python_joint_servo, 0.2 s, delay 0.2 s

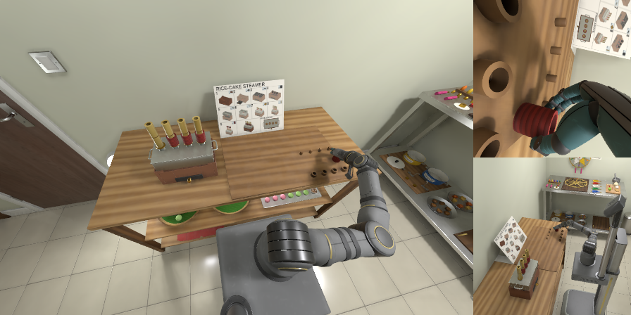R joints 104 104 93 72 -81 37 -88, 428 -507 48, 33 -63 -71, 88 47 0, 39, tips 12 11 105, 20 63 106, 6 63 105. Torso joints 565. Base. Camera 13 142 711, 61 -12 -79, -20 -98 0
arm.servo_j([1.817, 1.820, 1.628, 1.260, -1.412, 0.639, -1.539])
arm.gripper.move(0.039)
arm.move_thumb(0.012, 0.011, 0.105)
arm.move_index(0.020, 0.063, 0.106)
arm.move_middle(0.006, 0.063, 0.105)
torso.move(0.565)
base.move(0.000, 0.000, 0.000)

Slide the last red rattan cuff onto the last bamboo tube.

arm.servo_j([1.811, 1.766, 1.626, 1.320, -1.417, 0.645, -1.465])
arm.gripper.move(0.023)
arm.move_thumb(0.013, 0.020, 0.104)
arm.move_index(0.019, 0.061, 0.105)
arm.move_middle(0.006, 0.059, 0.105)
